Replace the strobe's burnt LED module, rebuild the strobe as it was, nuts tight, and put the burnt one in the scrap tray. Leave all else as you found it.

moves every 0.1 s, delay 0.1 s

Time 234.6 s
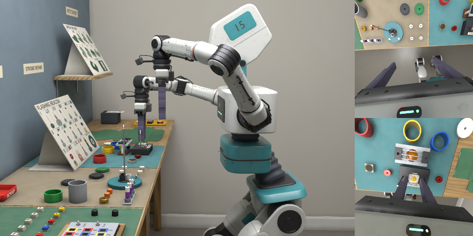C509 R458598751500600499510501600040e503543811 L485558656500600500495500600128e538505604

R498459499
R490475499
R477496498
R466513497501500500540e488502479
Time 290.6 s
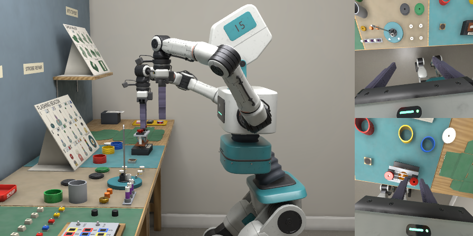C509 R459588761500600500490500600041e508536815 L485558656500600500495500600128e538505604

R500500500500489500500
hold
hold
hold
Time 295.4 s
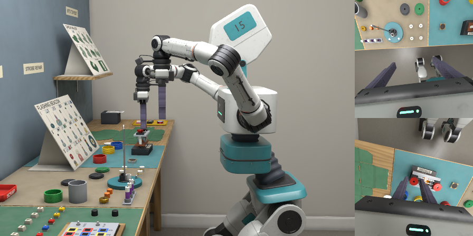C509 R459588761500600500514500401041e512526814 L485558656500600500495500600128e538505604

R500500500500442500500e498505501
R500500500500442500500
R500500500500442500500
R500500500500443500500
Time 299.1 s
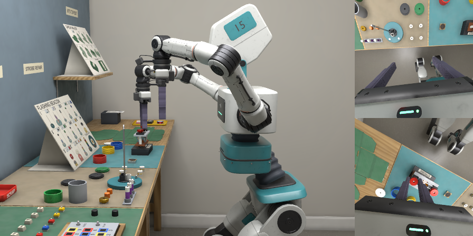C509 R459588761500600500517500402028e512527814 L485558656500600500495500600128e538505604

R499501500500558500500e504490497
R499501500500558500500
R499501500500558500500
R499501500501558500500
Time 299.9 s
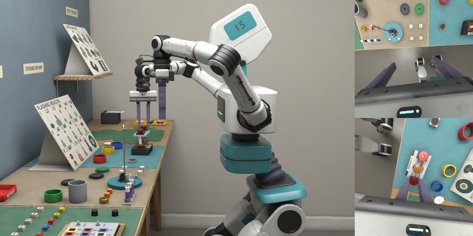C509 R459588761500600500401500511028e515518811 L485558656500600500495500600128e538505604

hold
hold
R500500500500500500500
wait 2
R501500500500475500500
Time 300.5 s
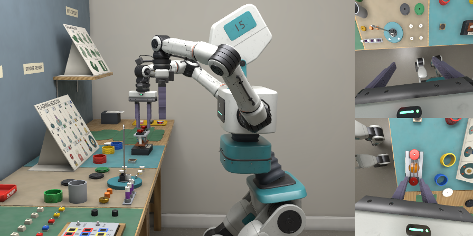C509 R458588761500600500402500522040e515518811 L485558656500600500495500600128e538505604

R501500500500450500500
R500500501500443500500e497508503
R500500500500443500500
R500500500500442500500
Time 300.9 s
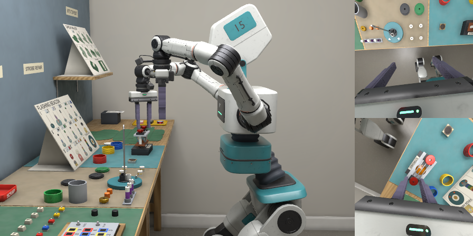C509 R459588761500600500411500454040e514521812 L485558656500600500495500600128e538505604

R500500500500442500500
R500500500500442500500e498507503
R500500500500442500500
R500500500500442500500
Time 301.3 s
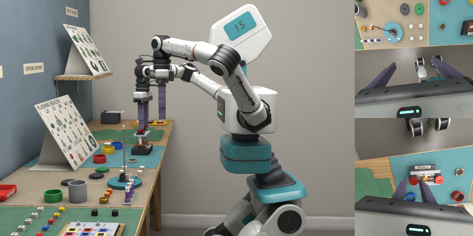C509 R459588761500600500480500402040e512525814 L485558656500600500495500600128e538505604

R500500500500442500500
R500500500500442500500e499506502
R500500500499442500500
R500500500499442500500
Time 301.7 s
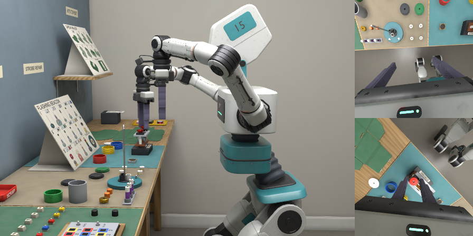C509 R459588761500600500563500423040e511528814 L485558656500600500495500600128e538505604

R500500501500442500500e498505501
R500500500500442500500
R500500499500442500500
R500500500500442500500
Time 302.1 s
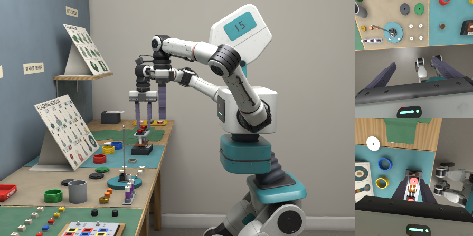C509 R459588761500600500600500500040e510531815 L485558656500600500495500600128e538505604

R500500500500442500500e498504500
R500500500500442500500
R500500500500442500500
R500500501500442500500
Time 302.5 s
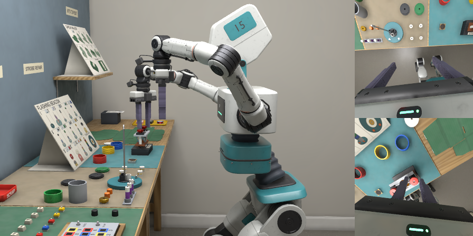C509 R459588761500600500563500578040e509534816 L485558656500600500495500600128e538505604

R500500500500442500500e499502500
R500500500501443500500
R500500500500446500460
R500500500500466500500
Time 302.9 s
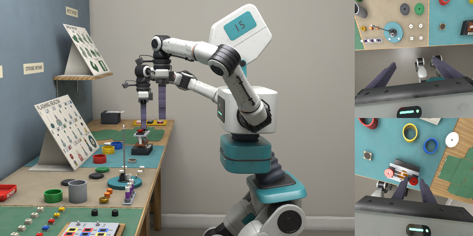C509 R459588761500600500480500598040e508536816 L485558656500600500495500600128e538505604

hold
hold
R500500500500500500500
hold
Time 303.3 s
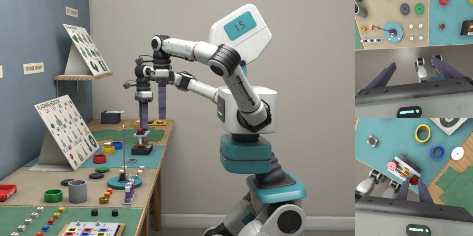C509 R459588761500600500462500592028e508537816 L485558656500600500495500600128e538505604

hold
hold
R500501500500525500500
R500501500500549500500
R500501500500557500500e502493499
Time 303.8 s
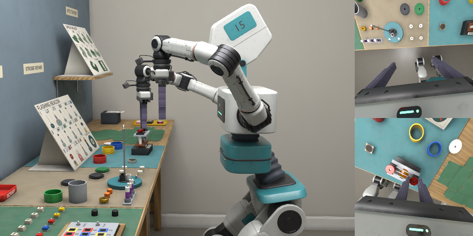C509 R459588761500600500487500599028e508537816 L485558656500600500495500600128e538505604

R500501500500558500500
R500501500500558500500
R500501500500558500500
R500501500500558500500e503493500
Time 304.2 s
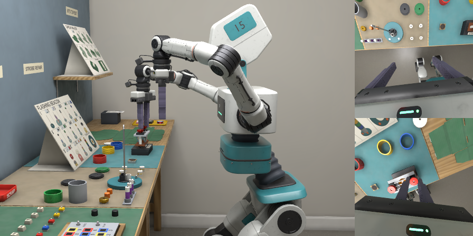C509 R459588761500600500568500573028e509535816 L485558656500600500495500600128e538505604

R500501500500558500500
R500501500500558500500
R500501500500558500500e503492499
R500501500500558500500
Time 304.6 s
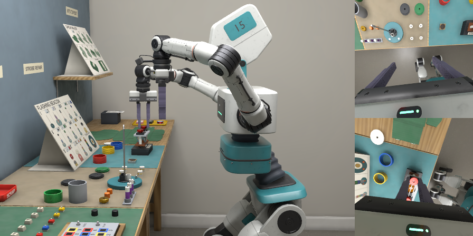C509 R459588761500600500600500494028e510532815 L485558656500600500495500600128e538505604

R500501500500558500500
R500501500500558500500
R500501500500558500500e503492498
R500501500500558500500
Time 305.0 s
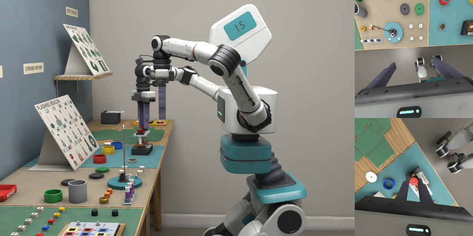C509 R459588761500600500558500419028e511529815 L485558656500600500495500600128e538505604

R500501500500558500500
R500501500500558500500
R500501500500558500500e503490497
R500501500500558500500
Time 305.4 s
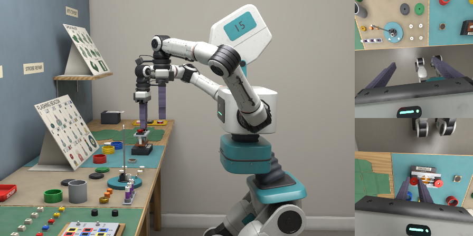C509 R459588761500600500474500403028e512526814 L485558656500600500495500600128e538505604

R500501500500558500500
R500501500500558500500
R500501500500558500500e503490495
R500501500500558500500
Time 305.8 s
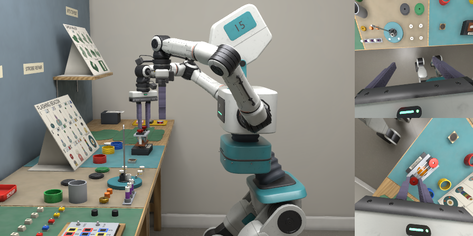C509 R459588761500600500405500470028e514521812 L485558656500600500495500600128e538505604

R500501500500554500513
R500501500500534500500
hold
hold
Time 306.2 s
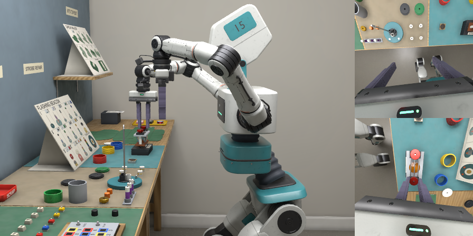C509 R459588761500600500402500521038e515518811 L485558656500600500495500600128e538505604

R500500500500500500500
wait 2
R499500500500475500500
R499500500500450500500e497506503
R500500500500443500500
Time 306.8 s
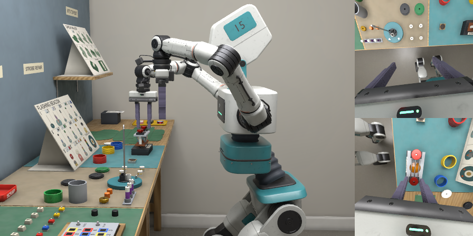C509 R459589761500600500400500495041e514520812 L485558656500600500495500600128e538505604

R500500500500442500500
R500500500500442500500
R500500500500442500500
R500500500500442500500e499507503
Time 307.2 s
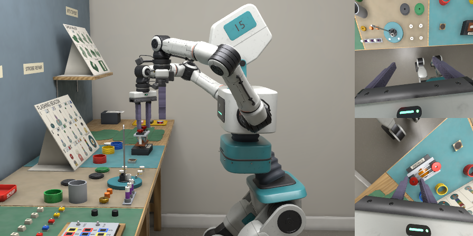C509 R459588761500600500432500427041e513523813 L485558656500600500495500600128e538505604

R500500500500442500500
R500500500500442500500
R500500500499442500500
R500500500499442500500e498506502
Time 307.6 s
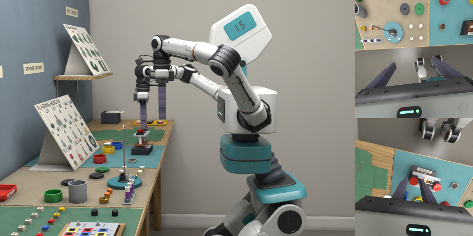C509 R459588761500600500514500401041e512527814 L485558656500600500495500600128e538505604

R500500500500443500500
R500500500500442500500
R500500500500442500500
R500500500500442500500e498505501
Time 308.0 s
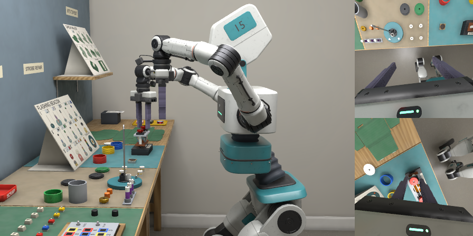C509 R459588761500600500585500448041e510530815 L485558656500600500495500600128e538505604

R500500500500442500500
R500500500500442500500
R500501500500442500500e498505500
R500500500500442500500
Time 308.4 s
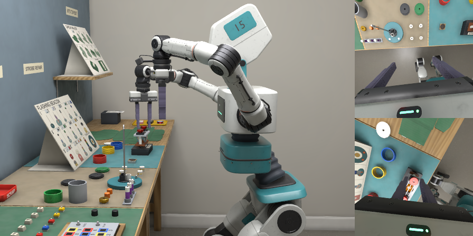C509 R459588761500600500590500543041e509534816 L485558656500600500495500600128e538505604

R500499500500442500500
R500500500500442500500
R500501500500442500500e498503499
R500500500501442500500
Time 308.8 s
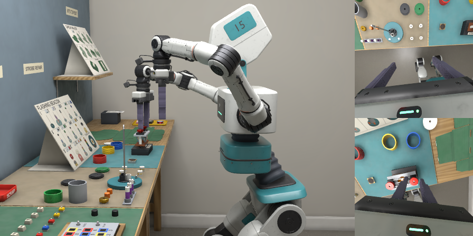C509 R459588761500600500534500594041e508536816 L485558656500600500495500600128e538505604

R500500500501446500460
R500500500500467500500
R500500500500489500500
hold
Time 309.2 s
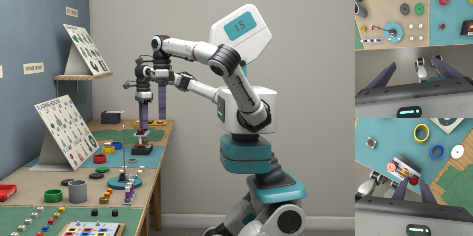C509 R459588761500600500463500593031e508538816 L485558656500600500495500600128e538505604

hold
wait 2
R500500500500523500500
R500501500500545500500e502494500
R500501500500552500500
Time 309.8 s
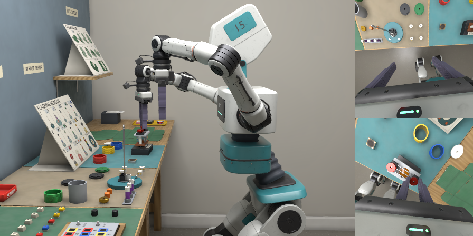C509 R459588761500600500475500597028e508537816 L485558656500600500495500600128e538505604

R500501500500553500500
R500502500500554500500
R500502500500553500500e502494499
R500502500500553500500
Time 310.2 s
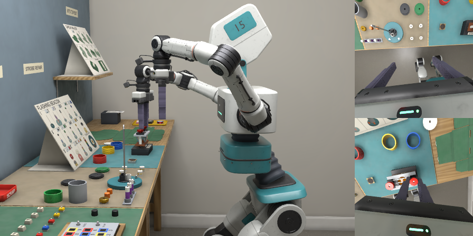C509 R459588761500600500553500585028e509535816 L485558656500600500495500600128e538505604

R500502499500553500500
R500503499500553500500
R500503499500553500500e502495500
R500503499500553500500
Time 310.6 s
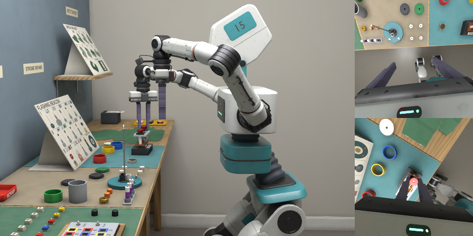C509 R459588761500600500598500520028e509533815 L485558656500600500495500600128e538505604

R500504499500554500500
R499504499500554500500e503493499
R499504499500553500500
R499504499500553500500
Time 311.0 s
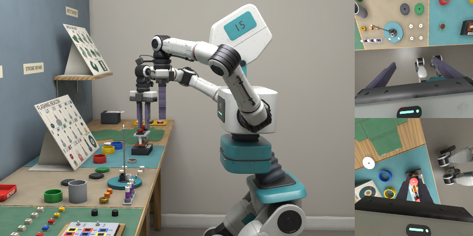C509 R459588761500600500576500434028e511529815 L485558656500600500495500600128e538505604

R499505500500553500500
R499505500500553500500e502493498
R499505500500550500500
R499505500500531500500
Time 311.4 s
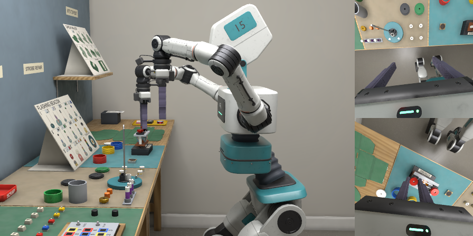C509 R459588761500600500505500400028e512526814 L485558656500600500495500600128e538505604

R499505500500511500500
hold
hold
R499505500500514500500
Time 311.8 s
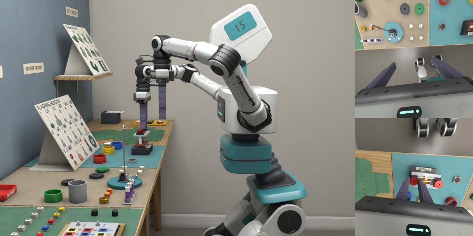C509 R459588761500600500487500401028e512526814 L485558656500600500495500600128e538505604

R499505500500529500500
R499505500500534500500
R499505500500532500500
R499505500500520500500
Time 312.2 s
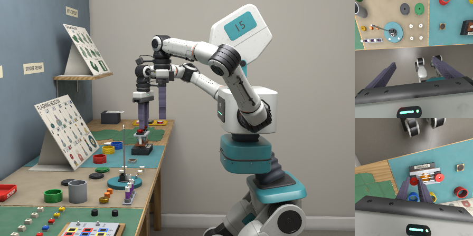C509 R459588761500600500454500411028e512525814 L485558656500600500495500600128e538505604

hold
hold
R499505500500510500500e501497499
R499505500500519500500e501495498
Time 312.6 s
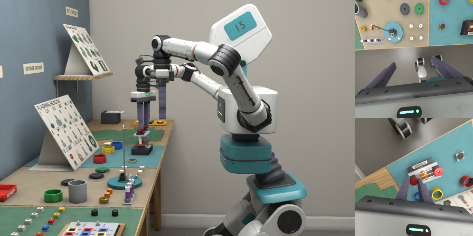C509 R459588761500600500439500421028e513524814 L485558656500600500495500600128e538505604

R499505500500522500500
R499505500500521500500
R499505500500514500500
hold
